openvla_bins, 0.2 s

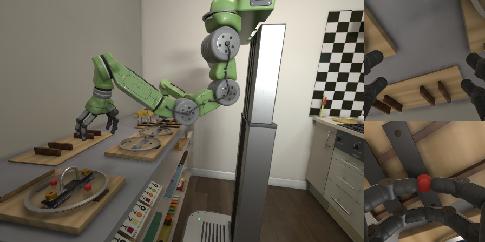R -133 -18 1333, -3 97 23, 83 15 -54, 11, tips 19 -13 130, 18 14 131, -18 5 130, -18 -5 130. L -326 41 668, -31 87 39, -57 16 -81, 96, tips 18 56 146, 18 -56 146, -18 -55 147, -18 56 147. Base. Camera 344, 3 -98 -22

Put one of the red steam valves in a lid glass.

125 132 91 128 129 129 0 128 128 128 128 128 128 128 128 128 128 128 128 128 128 128 128 128 128 194 128 128 128 128 128 128 128 128 128 128 128 128 128 128 128
